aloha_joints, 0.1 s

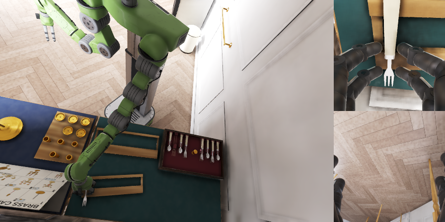R joints 76 -22 75 75 125 142 -13, 188 -619 188, 8 -30 -95, 49 84 -23, 126, tips 18 -74 147, 18 74 147, -18 74 147, -18 -74 147. L joints 9 43 -2 54 141 95 96, 696 345 26, 24 23 -94, -69 73 0, 18, tips 18 17 146, 18 -17 146, -18 -17 147, -18 16 147. Torso joints 670. Base. Camera 529 501 1100, -46 -12 -88, -63 75 22
[0.163, 0.755, -0.033, 0.942, 2.457, 1.654, 1.677, 0.15, 0.018, 0.017, 0.146, 0.018, -0.017, 0.146, -0.018, -0.017, 0.147, -0.018, 0.016, 0.147, 1.328, -0.381, 1.310, 1.304, 2.184, 2.474, -0.221, 1.00, 0.018, -0.074, 0.147, 0.018, 0.074, 0.147, -0.018, 0.074, 0.147, -0.018, -0.074, 0.147, 0.670, 0.000, 0.000, 0.000]

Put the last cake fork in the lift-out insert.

[0.163, 0.756, -0.034, 0.941, 2.457, 1.652, 1.678, 0.09, 0.018, 0.014, 0.146, 0.018, -0.014, 0.146, -0.018, -0.012, 0.147, -0.018, 0.011, 0.147, 1.327, -0.381, 1.310, 1.304, 2.183, 2.474, -0.221, 1.00, 0.018, -0.074, 0.147, 0.018, 0.074, 0.147, -0.018, 0.074, 0.147, -0.018, -0.074, 0.147, 0.670, 0.000, 0.000, 0.000]
